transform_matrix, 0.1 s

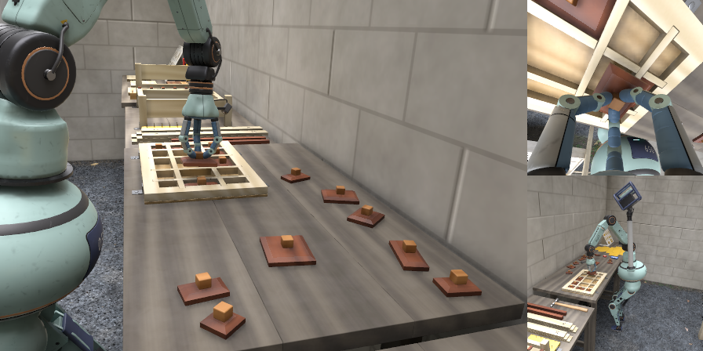R 295 295 80, -6 -13 -99, 0 -99 13, 14, tips 0 -13 142, 15 7 144, -15 7 144. Base. Camera 125 -785 388, 29 90 -32, 96 -29 4
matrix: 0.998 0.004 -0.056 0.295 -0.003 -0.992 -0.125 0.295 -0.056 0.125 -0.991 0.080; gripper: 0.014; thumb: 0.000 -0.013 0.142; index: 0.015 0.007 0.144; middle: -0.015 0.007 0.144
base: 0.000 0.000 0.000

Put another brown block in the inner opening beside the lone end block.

matrix: 0.998 0.004 -0.062 0.291 -0.004 -0.992 -0.123 0.303 -0.062 0.123 -0.990 0.065; gripper: 0.000; thumb: 0.000 0.000 0.135; index: -0.011 -0.002 0.127; middle: 0.011 -0.003 0.127
